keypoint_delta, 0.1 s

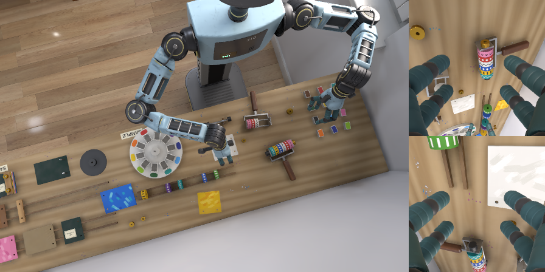R 94 1048 49, 24 94 -26, -21 31 93, 54, tips 19 -35 131, 19 35 131, -19 35 131, -19 -35 131. L 473 963 210, -16 91 -39, 26 -35 -90, 54, tips 19 35 131, 19 -35 131, -19 -35 131, -19 35 131. Base. Camera 1164, 0 99 12, 100 0 0

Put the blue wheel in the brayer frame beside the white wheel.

R446506451504496495498502501t500499500i500500500m500500500r500500500 L500500500501499496499502504t500501500i500500500m500500500r500501500 B500500500
